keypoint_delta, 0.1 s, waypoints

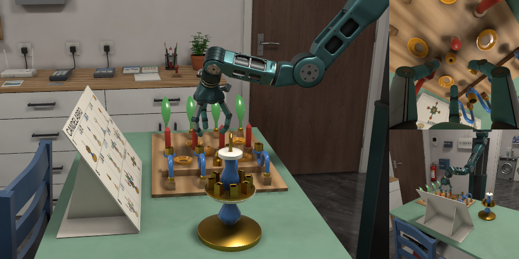R 43 463 1354, 2 100 -2, 27 -2 -96, 68, tips 0 -42 152, 36 21 152, -37 21 152. Base. Camera 571, 0 32 95, 100 1 0

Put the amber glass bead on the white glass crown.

R498520506496499509496501499t500500500i499500500m499500500 B500500500
